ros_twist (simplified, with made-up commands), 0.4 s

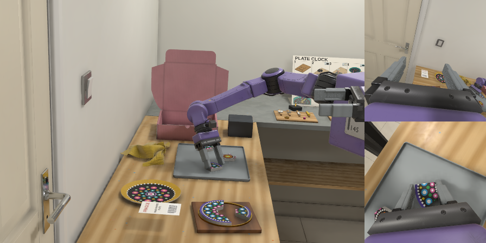R 358 -498 29, -4 57 -82, 100 7 0, 54. L 528 160 440, 78 -62 -7, -61 -78 12, 94. Camera 1474 1046 742, -51 -81 -28, -85 52 4

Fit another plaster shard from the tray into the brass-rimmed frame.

right_twist: {linear: {x: -0.001, y: 0.001, z: 0.043}, angular: {x: 0.00, y: 0.00, z: 0.00}}
right_gripper: {position: 0.044}
left_twist: {linear: {x: 0.000, y: 0.000, z: 0.000}, angular: {x: 0.00, y: 0.00, z: 0.00}}
left_gripper: {position: 0.094}
